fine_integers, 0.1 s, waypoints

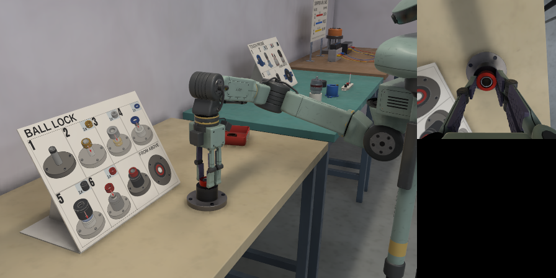R 512 453 935, 0 0 -100, -100 3 0, 38. Base. Camera -257 1260 1423, 65 -69 -32, -73 -69 0
51206,45307,93509,21827,-22562,-36,3795,0,0,0

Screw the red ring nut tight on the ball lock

51237,45309,93512,18197,-25584,-40,3002,-69,-3,0
